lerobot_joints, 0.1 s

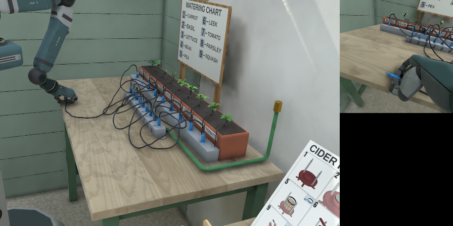R joints 10 74 137 -76 44, 398 -25 816, 32 37 -87, 72 -69 -3, 1, tips 18 36 105, 19 59 106, 7 44 63. Torso joints 771. Base. Camera -662 -1162 1427, 81 43 -39, 49 -87 6
{"j1.pos": 10.0, "j2.pos": 73.9, "j3.pos": 137.4, "j4.pos": -75.6, "j5.pos": 44.2, "grip.pos": 1, "thumb_x.pos": 18.1, "thumb_y.pos": 35.6, "thumb_z.pos": 105.4, "index_x.pos": 18.6, "index_y.pos": 59.4, "index_z.pos": 106.2, "middle_x.pos": 6.7, "middle_y.pos": 44.2, "middle_z.pos": 63.1, "t1.pos": 771.4, "forward.pos": 0.0, "left.pos": 0.0, "turn_left.pos": 0.0}

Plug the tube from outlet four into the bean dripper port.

{"j1.pos": 9.8, "j2.pos": 74.2, "j3.pos": 137.2, "j4.pos": -75.4, "j5.pos": 44.3, "grip.pos": 0, "thumb_x.pos": 19.0, "thumb_y.pos": 42.4, "thumb_z.pos": 102.9, "index_x.pos": 19.6, "index_y.pos": 52.6, "index_z.pos": 103.7, "middle_x.pos": 6.7, "middle_y.pos": 44.7, "middle_z.pos": 62.2, "t1.pos": 771.1, "forward.pos": 0.0, "left.pos": 0.0, "turn_left.pos": 0.0}
